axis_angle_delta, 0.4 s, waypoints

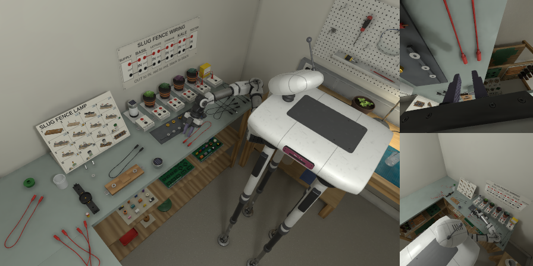R 600 167 919, -4 55 -84, -100 -7 0, 24. Base. Camera -90 969 2166, 39 -53 -76, -74 -67 9

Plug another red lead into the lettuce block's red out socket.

position: 0.0 0.3 -5.7; rotation: 0.02 0.14 0.99 0.5; gripper: 2.5
base: 0.0 0.0 0.0
